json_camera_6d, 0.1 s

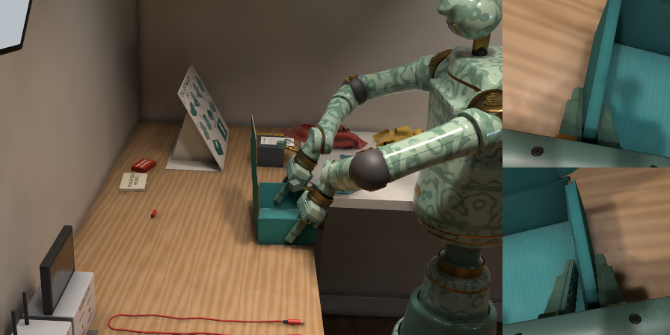R 80 85 2035, -57 77 28, -5 -37 93, 21. L 103 183 1828, -56 78 27, -6 -37 93, 9. Base. Camera 874, 4 -93 -37
{"right": {"position": [0.080, 0.085, 2.035], "rotation": [-0.821, -0.513, -0.253, -0.053, -0.372, 0.927], "gripper": 0.021}, "left": {"position": [0.103, 0.183, 1.828], "rotation": [-0.828, -0.500, -0.254, -0.062, -0.369, 0.927], "gripper": 0.009}, "base": [0.000, 0.000, 0.000]}

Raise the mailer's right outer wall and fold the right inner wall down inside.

{"right": {"position": [0.079, 0.084, 2.040], "rotation": [-0.822, -0.508, -0.258, -0.053, -0.383, 0.922], "gripper": 0.015}, "left": {"position": [0.103, 0.186, 1.828], "rotation": [-0.822, -0.509, -0.254, -0.065, -0.360, 0.931], "gripper": 0.000}, "base": [0.000, 0.000, 0.000]}
